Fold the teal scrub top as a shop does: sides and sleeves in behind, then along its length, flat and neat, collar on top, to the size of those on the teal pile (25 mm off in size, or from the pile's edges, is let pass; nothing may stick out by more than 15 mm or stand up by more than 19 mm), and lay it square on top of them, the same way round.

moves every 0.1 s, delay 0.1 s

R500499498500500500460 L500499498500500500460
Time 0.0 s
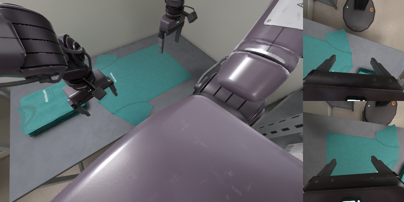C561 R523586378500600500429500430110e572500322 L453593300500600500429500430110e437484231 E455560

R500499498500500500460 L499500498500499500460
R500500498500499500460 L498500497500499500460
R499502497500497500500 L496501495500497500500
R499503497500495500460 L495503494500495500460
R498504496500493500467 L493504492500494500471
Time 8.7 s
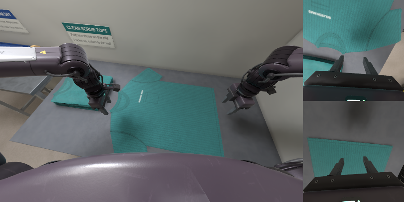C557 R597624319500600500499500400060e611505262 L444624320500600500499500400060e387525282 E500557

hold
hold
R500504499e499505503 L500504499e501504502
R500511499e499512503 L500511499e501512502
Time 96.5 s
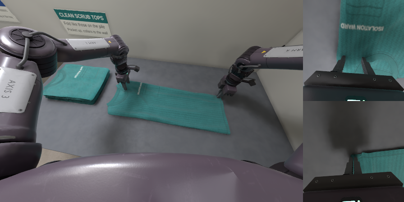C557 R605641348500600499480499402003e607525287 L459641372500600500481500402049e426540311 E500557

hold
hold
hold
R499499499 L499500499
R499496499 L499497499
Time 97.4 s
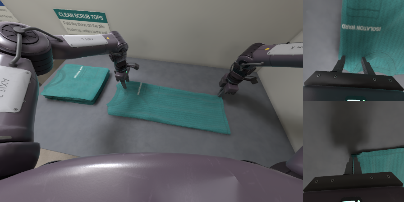C557 R605637348501600500481500402003e608523284 L459636371500600500481500402050e425538310 E500557

R498478497500498500500 L502475492500496500500
R497476496500497500500 L504473488500494500500
R495474495500496500500 L507473484500493500500
R494473493500496500500 L509473481500493500500
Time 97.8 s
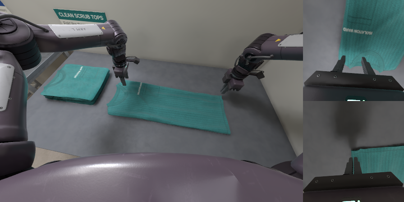C557 R605628347500600501484501401003e608518281 L460627368500600500487500401050e423532308 E500557

R494474492500496500500 L510476478500493500500
R493476491500496500500 L510479478500493500500e496487494
R492479491500495500500 L512483478500492500500e500485494
R491481490500494500500 L512486479499490500500e501488495
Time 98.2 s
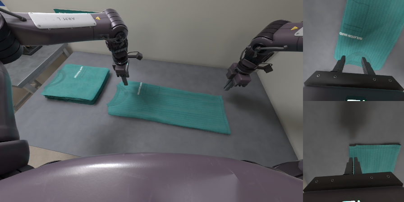C557 R602616344500600501492501400003e609512276 L466615359499600501500501400050e419525305 E500557

R490484489500493500500 L512488480499490499500e501490496
R489486489500493500500 L512490480500491499500e502489496
R489488489500494499500 L511493482500493500500
R490491490500496500500 L510495485500495500500
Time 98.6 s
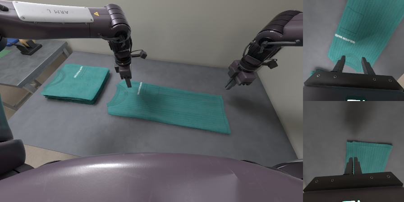C557 R598609340500600501502501400003e609508271 L471610350500600500514500401050e418519302 E500557

R493494493500497500500 L507497489500496500500
R496496495499498500500 L504498493500497500500
L501499496
R498499499
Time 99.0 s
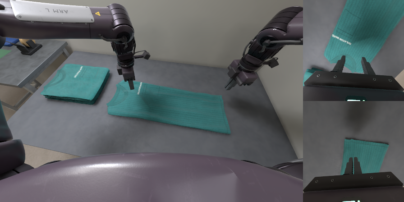C557 R595607338500600500506500400003e609506268 L475609346500600500520500402050e418518302 E500557

hold
hold
R499499499501496500540 L500500499500497500522
R499500500501492500540 L502500501500493500500
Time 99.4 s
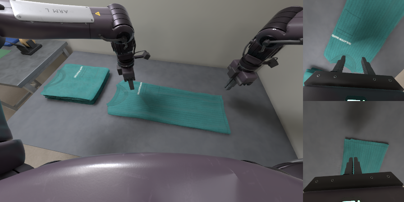C557 R595607338500600500507500400003e609506268 L474609346500600500520500402050e418518301 E500557

R498502501500490500540 L505500503500491500500
R497504503500489500540 L507501504500490500500e512499504
R497505504500487500540e497504511 L509502506500489499500e516496504
R497506504500486500535e500508511 L511502508500488500500e517499505
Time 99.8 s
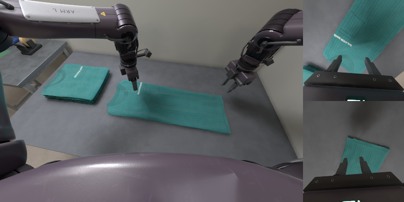C557 R594609339500600501523501403044e608506270 L477609348499600500534500406072e421519303 E500557

R497507506500486500500e498508512 L513503508500487500500
R497508506500485499500e497508513 L514504509500486500500
R495509507500484499500e498509513 L515505510501485500500
R495510506500483500500 L515507510501485499500
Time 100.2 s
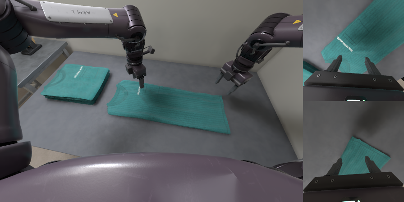C557 R593612342500600500542500409072e608509273 L483611352499600499550500414072e428520305 E500557

R496511506500483500500 L516508511500485499500
R496511506501483500500 L516509511500485500500
R496513506500482500500e496508512 L516510511501484500500
R497513505500482500500e498512512 L515511511501484500500
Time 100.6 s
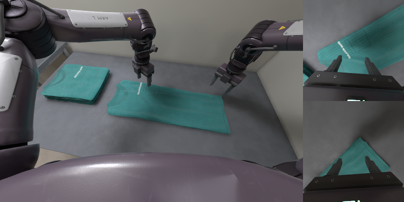C557 R592618345500600500567500425072e606511278 L491615357500600499571500430072e437525308 E500557

R497513504500483500500e497510511 L514512511500485500500
R497513504501484500500 L513513510500485500500
R497514503500484500500 L513513509501485500500
R497514502500484500500 L512513508501486500500
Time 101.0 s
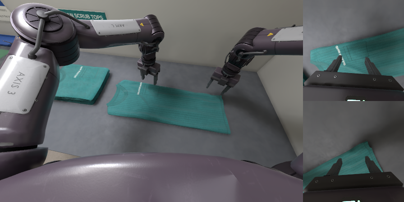C557 R591624348500600500584500445072e605515282 L498621363500600499586500449072e446531310 E500557

R497514501500485500500 L511514509500487499500
R498514501500486500500 L511515509500488499500
R498514501501487500500 L510516507501489500500
R499513499501488500500e499511508 L508517505501489500500
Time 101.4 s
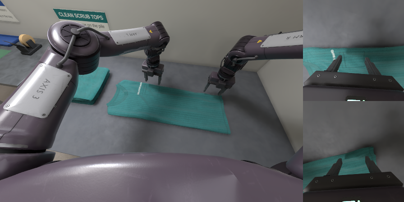C557 R590631349500600500594500466072e602517286 L503628367500600499594500467072e456538311 E500557

R499511498500490500500e501512507 L504517503500491500500
R499510499500492500500e500512507 L501516501500493500500
R499509499500495500500 L500514499501495500500
R499508499 L498513498
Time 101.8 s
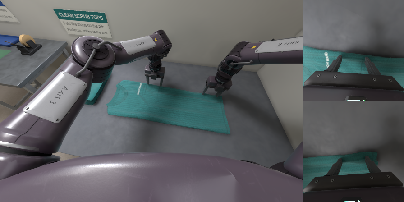C557 R590636349499600500598501479072e602521288 L505635369500600499598500478072e462545310 E500557

R499506499 L498510498
R499505499 L498508498
R500504499 L499506498
R500502499 L499504498
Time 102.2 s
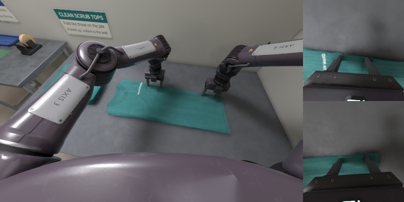C557 R590640349499600500598500480072e602522289 L505640369500600500598500480072e463548310 E500557

hold
hold
hold
R499497499 L498498497
R499493498 L498495497
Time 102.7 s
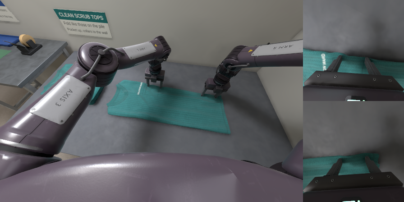C557 R590640349499600500598501480072e602523290 L506640369500600500598500480072e464549310 E500557

R500488497 L498490498
R500484495 L497486498
R498484487 L492485499
R497487478 L487487500
